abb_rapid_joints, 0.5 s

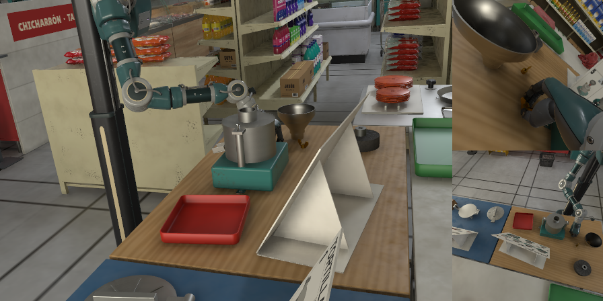R joints 14 25 -26 84 5 -58 42, 561 -209 14, 0 1 -100, 97 -24 -1, 8, tips 15 36 123, 24 60 125, 6 59 124, -10 42 56, -22 42 51. Torso joints 841. Base. Camera 690 -1708 588, -17 92 -36, 98 15 -9
MoveAbsJ [14.1,24.9,-25.8,84.3,4.7,-57.9,42.1], vmax, fine, tool0;
g_MoveTo 8.3;
Set_thumb [14.9,36.1,123.2];
Set_index [23.8,59.9,124.7];
Set_middle [5.7,58.8,124.3];
Set_ring [-10.1,42.5,56.1];
Set_little [-21.7,41.6,51.3];
Set_torso [841.4];
Set_base [0.0,0.0,0.0];

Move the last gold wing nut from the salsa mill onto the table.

MoveAbsJ [14.2,25.6,-25.3,87.1,5.6,-60.6,41.7], vmax, fine, tool0;
g_MoveTo 14.8;
Set_thumb [14.8,32.3,123.8];
Set_index [24.1,63.5,124.9];
Set_middle [5.7,62.2,124.8];
Set_ring [-10.2,42.7,55.7];
Set_little [-21.0,40.7,52.2];
Set_base [0.1,-0.2,0.0];
